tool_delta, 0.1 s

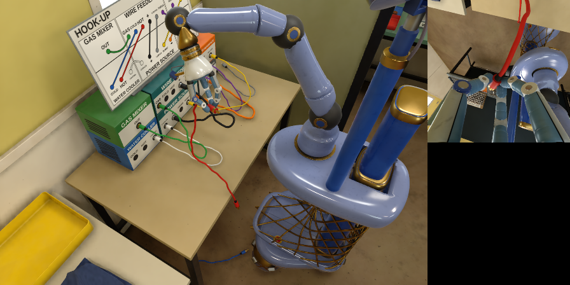R -32 629 683, 32 86 -41, 78 0 62, 9, tips 0 -19 149, 7 7 146, -3 8 146. Base. Camera 1911, -3 76 64, 100 4 0

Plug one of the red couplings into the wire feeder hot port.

R500500500500500500533t500538477i467471459m531476465 B500500500
